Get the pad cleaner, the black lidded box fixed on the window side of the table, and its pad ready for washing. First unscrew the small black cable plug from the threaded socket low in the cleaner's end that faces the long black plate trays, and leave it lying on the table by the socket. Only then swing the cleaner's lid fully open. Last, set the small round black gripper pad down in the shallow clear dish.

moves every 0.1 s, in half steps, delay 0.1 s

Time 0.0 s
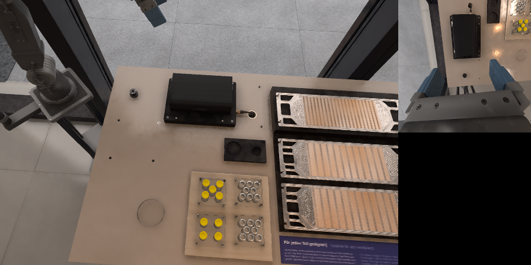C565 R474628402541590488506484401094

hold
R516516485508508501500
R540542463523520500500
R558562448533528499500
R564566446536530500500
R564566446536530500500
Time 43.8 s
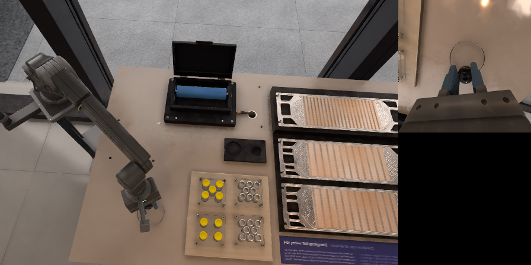C565 R463709283511597478410500456026

R505500481500502500500
R502500493
hold
hold
hold
R499520498
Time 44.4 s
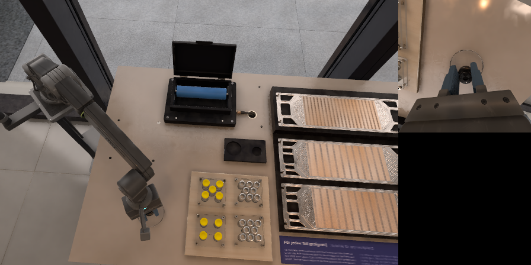C565 R463710279511597478410500457026

R496540495
R496542495
R499528498
R500514500
R500506500
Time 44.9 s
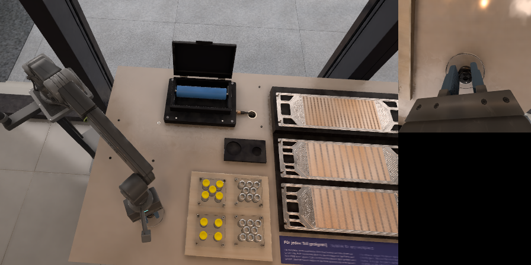C565 R463717278511597478410500457026

hold
hold
R500500500500500500526
hold
hold
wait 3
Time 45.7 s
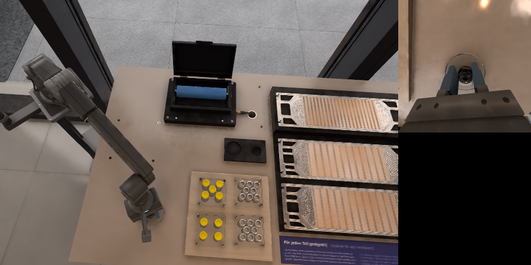C565 R463718278511597478410500457034

hold
hold
R500496500
R498482504
R496462508
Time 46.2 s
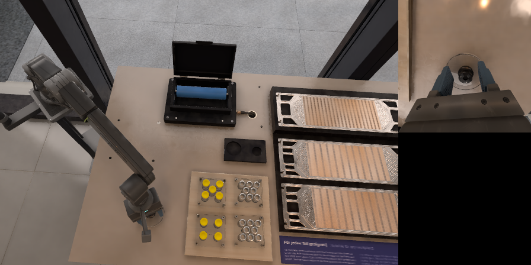C565 R463717278511597478410500457052

R494432512
R491410518
R491398520
R491406520
R494440512
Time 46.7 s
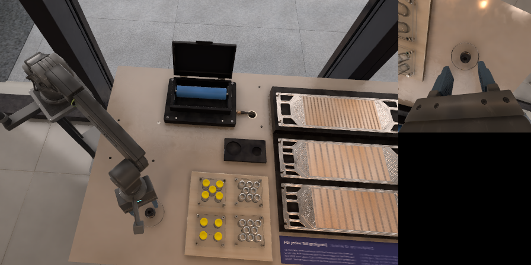C565 R461697282511597478410500457052

R498478504
hold
hold
hold
hold
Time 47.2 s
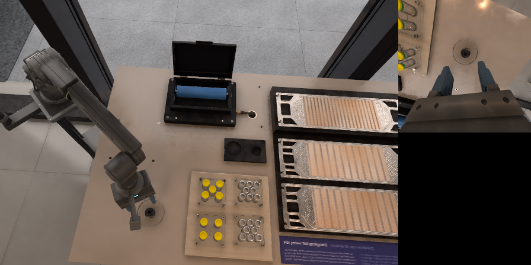C565 R460691283511597478410500457052

hold
hold
hold
hold
